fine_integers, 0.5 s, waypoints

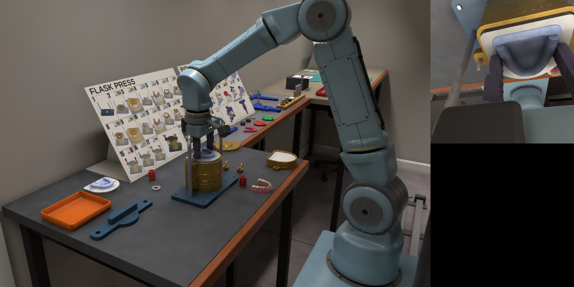R 497 32 116, 0 0 -100, 0 -100 0, 53. Camera 4 786 483, 47 -81 -35, -86 -51 0
49700,3220,11577,-31409,-68,48,5309

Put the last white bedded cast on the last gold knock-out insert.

49700,3233,11105,-31425,-64,52,4368
